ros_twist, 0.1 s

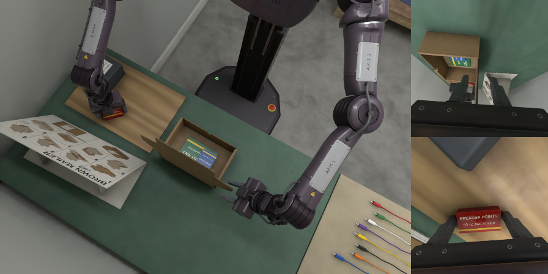R 541 -344 822, 0 0 -100, -73 68 0, 89. L 596 184 956, 0 -71 -71, 100 0 0, 40. Base. Camera 773 167 1974, -27 -13 -95, -51 86 3

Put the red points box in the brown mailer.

right_twist: {linear: {x: 0.000, y: 0.000, z: 0.000}, angular: {x: 0.00, y: 0.00, z: 0.00}}
right_gripper: {position: 0.086}
left_twist: {linear: {x: 0.000, y: 0.000, z: 0.000}, angular: {x: 0.00, y: 0.00, z: 0.00}}
left_gripper: {position: 0.040}
cmd_vel: {linear: {x: 0.000, y: 0.000}, angular: {z: 0.00}}
